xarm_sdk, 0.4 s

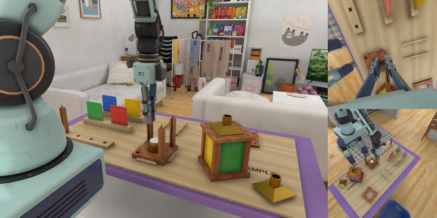R 465 9 118, 0 0 -100, 100 0 0, 15. Base. Camera -166 -337 406, 85 40 -34, 42 -91 0
arm.set_servo_cartesian([464.6, 9.0, 117.9, -180.0, -0.2, 90.3])
arm.set_gripper_position(93)
base.move(0.0, 0.0, 0.0)

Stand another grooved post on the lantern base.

arm.set_servo_cartesian([464.6, 8.9, 116.9, -180.0, -0.2, 90.3])
arm.set_gripper_position(219)
